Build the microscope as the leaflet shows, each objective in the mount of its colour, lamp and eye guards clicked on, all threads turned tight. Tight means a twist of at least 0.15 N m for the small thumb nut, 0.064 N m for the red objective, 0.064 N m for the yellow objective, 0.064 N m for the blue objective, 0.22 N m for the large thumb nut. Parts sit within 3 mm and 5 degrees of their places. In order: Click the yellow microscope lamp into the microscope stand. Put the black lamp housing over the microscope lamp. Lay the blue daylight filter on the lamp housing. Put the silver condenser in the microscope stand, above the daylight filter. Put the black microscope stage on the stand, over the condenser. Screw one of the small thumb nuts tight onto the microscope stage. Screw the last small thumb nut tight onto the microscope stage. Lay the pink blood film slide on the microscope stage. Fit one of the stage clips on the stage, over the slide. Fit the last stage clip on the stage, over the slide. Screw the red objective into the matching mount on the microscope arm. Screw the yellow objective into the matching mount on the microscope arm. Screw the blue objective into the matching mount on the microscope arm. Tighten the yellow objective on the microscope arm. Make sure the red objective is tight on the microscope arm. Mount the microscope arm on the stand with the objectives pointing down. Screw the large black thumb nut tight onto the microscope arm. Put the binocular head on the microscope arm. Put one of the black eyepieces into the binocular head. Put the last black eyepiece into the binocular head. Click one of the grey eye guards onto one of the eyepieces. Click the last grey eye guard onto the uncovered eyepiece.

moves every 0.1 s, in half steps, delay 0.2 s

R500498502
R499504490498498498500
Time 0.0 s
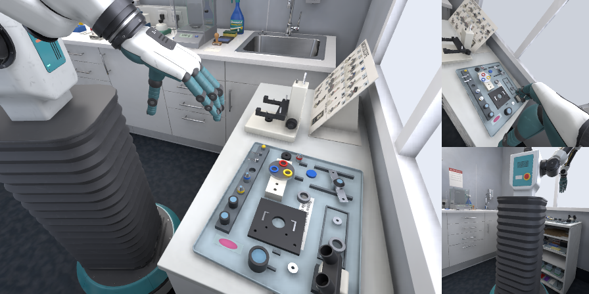C541 R480553338500600500600500498096t515488623i521606624m504606625r487607622l472604602e390463312

R500512468497496495500
R499520445495496493500
R498522429493498491500
R496522425491500489500
R495520431491502489500
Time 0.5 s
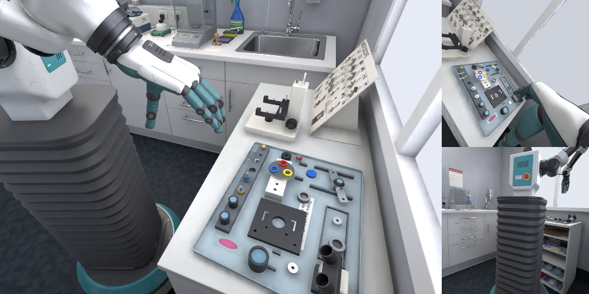C541 R480557328505600497600495500096t515488623i521606624m504606625r487607622l472604602e386479293

R494520437491504491500
R495518447491506493500
R498518455491506495500
R499520462490506497500
R499526466490504499500
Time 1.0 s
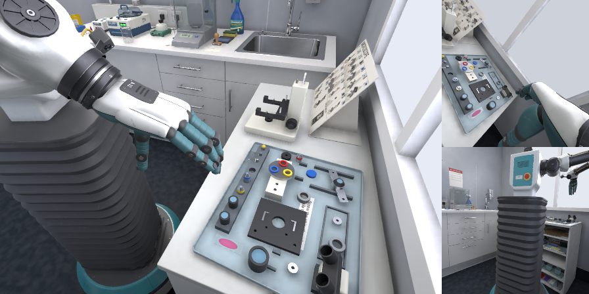C541 R479562311513599490599487497096t515488623i521606624m504606625r487607622l472604602e379519275

R500532470488502502500
R503538476487502508500
R505540480484500512500
R505534491486498510500
R505524497491498509500
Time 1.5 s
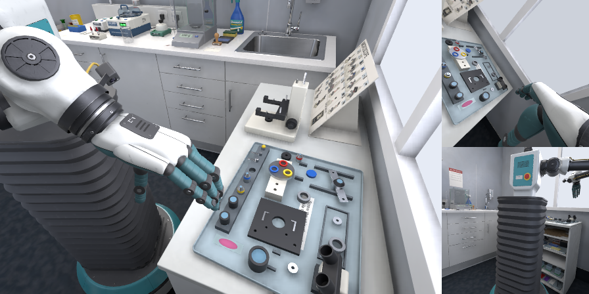C541 R479571302508598480600491496096t515488623i521606624m504606625r487607622l472604602e379525274

R502512498
hold
R500498502500500500500
hold
hold
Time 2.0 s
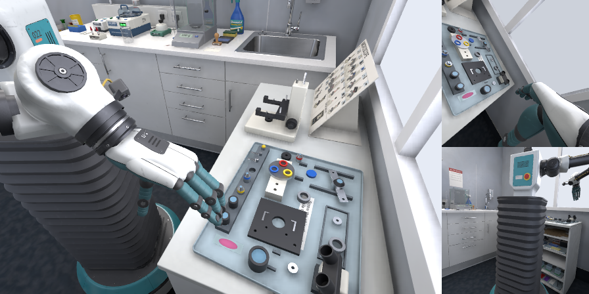C541 R479575301505597476600495497096t515488623i521606624m504606625r487607622l472604602e381517275

Rm500498500
Ri498500500m500481499r500489501l500498501
Ri496500500m500456485r500458494l502476507
Ri495500500m502445462r502437467l506446496
Rm502459456r503449447l507439468
Ri498500500m502482469r502476456l505461455
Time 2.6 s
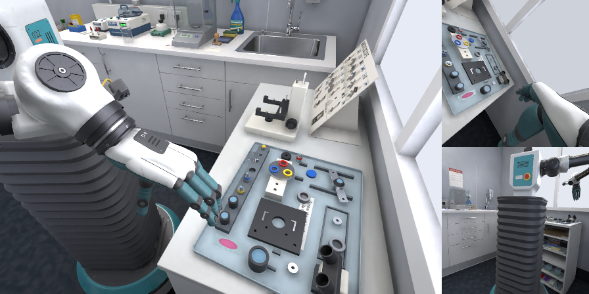C541 R479575301504597475600495498086t515488623i518605624m504573618r487577620l473589608e381517275

Rr501496479l501489465
Rm500499494l500501484
Rm500500495r500500498l500501494
Rr500501496l501500497 B502503504
B506512513
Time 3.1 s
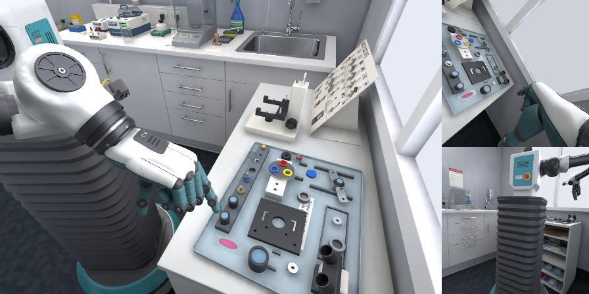C541 R479575301504597476600495497072t515488623i516605624m506544577r490539570l478539562e381517275

Rr500500498 B511524526
Rr500500499 B516536539
B520545549
B523552556
B525557562
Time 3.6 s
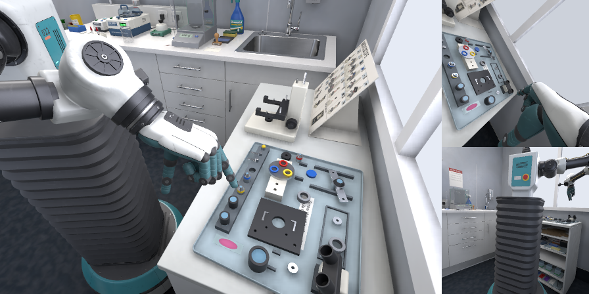C541 R492575322507597476600495506072t515488623i515605624m506544574r490540566l479539560e402515292

B525559564
B524558563
B523553558
B520547552
B517539543
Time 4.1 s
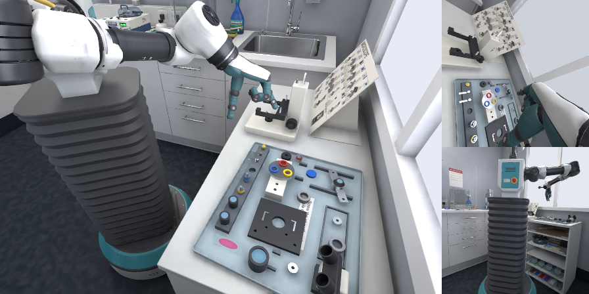C541 R521575385512597478596495529072t515488623i515606624m506544574r490540566l479539560e438517333

B513529532
B508517520
hold
hold
hold
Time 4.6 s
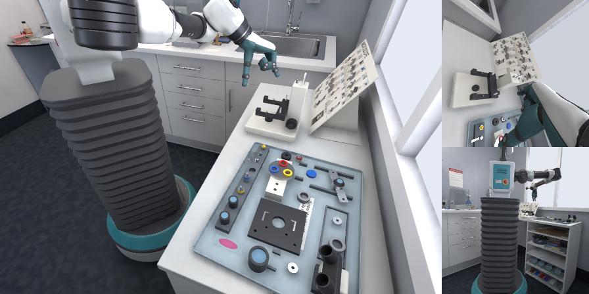C541 R529575420514597479591495541072t515488623i515606624m506544574r490540566l479539560e451519353

R498498502
hold
hold
hold
hold
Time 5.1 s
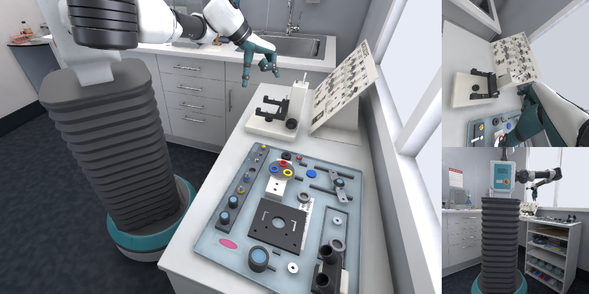C541 R528575418515597480591495541072t515488623i515606624m506544574r490540566l479539560e451516353

hold
R503506494498498498500t500508502i500493502
R506514489496498497500t500512501i500489501
R509526481495496495500t500511501i500488501
R511534475495496495500t500511500i500488500
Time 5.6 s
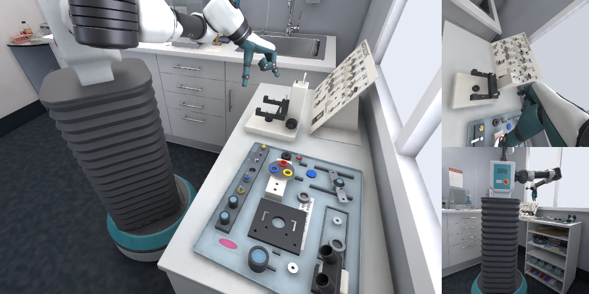C541 R529576418515597479591494541066t515492624i515602625m506544574r490540566l479539560e451520352

R512548473497496495500t500511500i500488500
R510558473499496496500t500512500i500488500
R505566476499498496500t500511500i500488500e463646505
R502568482501498496500t500510500i500488500
R502570484501500496500t500510500i500490500e466580510
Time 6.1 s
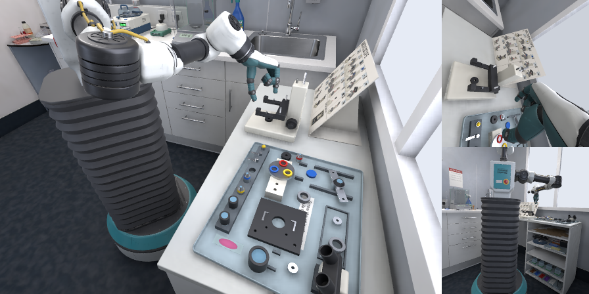C541 R532588410520595477589492545038t515510625i516581625m506544574r490540566l479539560e445548351

R500570486501502496500t500509500i500495500e463596521
R499572490t500503499i500494499l500500499e458616539
R501570494500504498500t502520495i503476493m500500498r500501498l500500498
R503566496t500506499i500493499m501500500r500501500l500500499
R502562498498504500500t501521494i502483494m500500498r500501498l500501498
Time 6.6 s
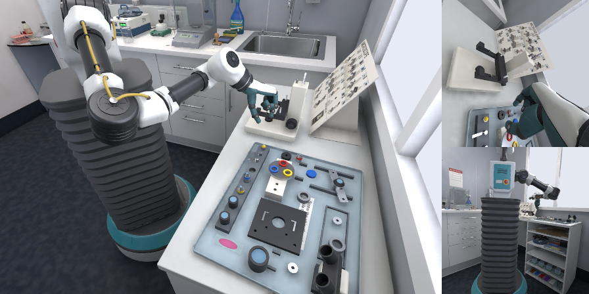C541 R532606406522595478589490544019t515522624i516568625m506544574r490540566l479539560e436574358

R502550498496504499500t499492502i498514503m500500501r500500501l500500501
R504544501496504501500
R504538501496504501500i498515504
R504530501496504501500
R504522501
